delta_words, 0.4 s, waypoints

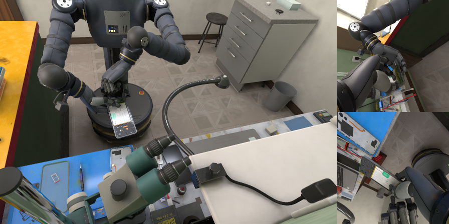R -115 535 489, 96 14 25, -15 99 0, 0, tips 19 50 120, 21 65 128, 8 64 128, -13 63 120, -31 65 111. L -120 514 511, 19 93 -30, 90 -3 44, 25, tips 15 -22 124, 21 -81 125, 6 -44 74, -10 -40 66, -21 -39 60. Camera 1427, 11 74 66, 99 -14 0

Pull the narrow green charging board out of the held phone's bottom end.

R up 1 tipaway 0t496523486i499481494m499494497r500499500l500500500 L right 1 down 2 near 2 tipaway 0t500500500i500500500m500500500r499500500l501500500
